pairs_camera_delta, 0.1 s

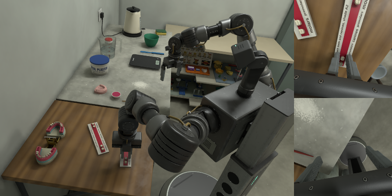R 134 -127 1248, -10 78 61, 81 -29 51, 110. L -86 235 896, -10 78 61, 99 5 9, 18. Base. Camera 774, 10 -78 -61

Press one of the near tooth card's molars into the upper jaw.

R: position x=+0 y=+0 z=+0 | L: position x=+1 y=+2 z=+3 rotation rx=+0.0 ry=-0.1 rz=+0.1 | base forward=+0 left=+0 turn_left=+0.0
